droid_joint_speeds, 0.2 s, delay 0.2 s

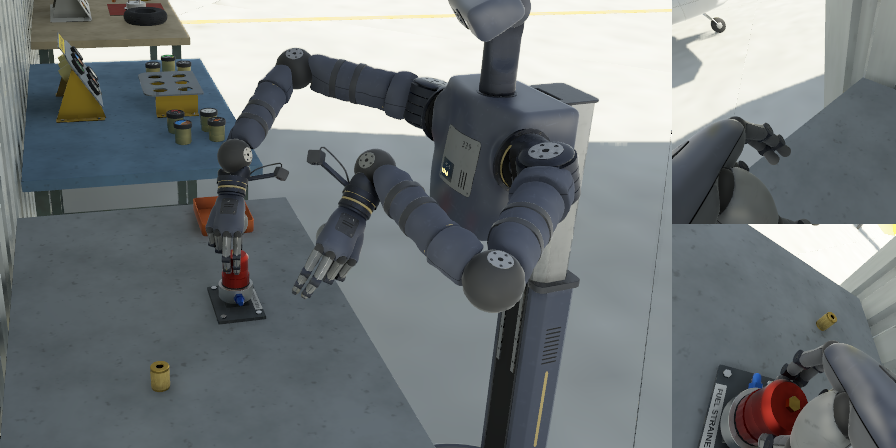R joints 101 48 -121 99 113 -32 -29, 540 -160 103, 0 0 -100, 44 90 0, 45, tips 15 16 124, 23 77 125, 5 76 125, -11 43 56, -22 42 51. L joints 75 45 -69 128 41 -115 134, 518 192 239, 40 -22 -89, -49 -87 0, 64, tips 15 -7 125, 24 -87 126, 6 -86 125, -10 -40 66, -21 -39 60. Torso joints 746. Base. Camera 1007 1441 962, -36 -83 -42, -92 38 4

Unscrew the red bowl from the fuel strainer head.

[-0.41, -0.41, 0.61, -0.86, 0.51, -1.42, -1.90, 0.69, -0.003, -0.006, 0.001, 0.000, 0.000, 0.000, 0.000, 0.000, 0.000, 0.000, 0.000, 0.000, 0.000, 0.000, 0.000, -0.01, 0.02, 0.00, 0.00, 0.00, 0.01, 0.00, 0.33, 0.000, 0.000, 0.000, 0.000, 0.000, 0.000, 0.000, 0.000, 0.000, 0.000, 0.000, 0.000, 0.000, 0.000, 0.000, 0.001, 0.000, 0.000, 0.00]
